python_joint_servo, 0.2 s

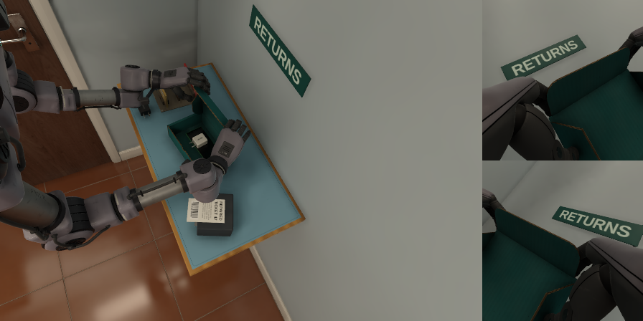R joints -4 -6 98 75 -41 -77, 514 -47 178, 57 52 -64, 53 37 76, 55, tips 15 11 124, 24 82 125, 5 79 125, -14 80 122, -35 82 110. L joints -12 -1 83 -62 29 60, 491 138 177, 67 -36 -64, -61 22 -76, 45, tips 14 -19 124, 23 -79 125, 5 -78 124, -13 -76 121, -34 -77 109. Torso joints 668. Base. Camera 211 -472 912, 34 38 -86, 88 -46 14
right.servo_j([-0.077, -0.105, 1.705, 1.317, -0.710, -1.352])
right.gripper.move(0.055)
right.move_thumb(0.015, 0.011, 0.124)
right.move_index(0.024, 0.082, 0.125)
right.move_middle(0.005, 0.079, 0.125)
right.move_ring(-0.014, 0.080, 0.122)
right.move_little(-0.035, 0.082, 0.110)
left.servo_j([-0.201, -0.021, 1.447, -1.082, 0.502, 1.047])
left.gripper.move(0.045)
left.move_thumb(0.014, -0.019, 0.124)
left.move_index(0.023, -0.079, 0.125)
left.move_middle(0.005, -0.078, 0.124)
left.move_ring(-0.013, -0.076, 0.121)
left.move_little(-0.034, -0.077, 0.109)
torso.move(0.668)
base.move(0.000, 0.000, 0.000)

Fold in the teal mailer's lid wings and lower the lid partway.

right.servo_j([-0.103, -0.078, 1.700, 1.382, -0.728, -1.403])
right.gripper.move(0.040)
right.move_thumb(0.015, 0.023, 0.124)
right.move_middle(0.005, 0.069, 0.125)
right.move_ring(-0.013, 0.070, 0.122)
right.move_little(-0.033, 0.073, 0.110)
left.servo_j([-0.235, -0.025, 1.447, -1.043, 0.530, 0.993])
left.gripper.move(0.023)
left.move_thumb(0.016, -0.032, 0.122)
left.move_index(0.022, -0.068, 0.124)
left.move_middle(0.005, -0.072, 0.124)
left.move_ring(-0.013, -0.072, 0.121)
left.move_little(-0.033, -0.073, 0.109)
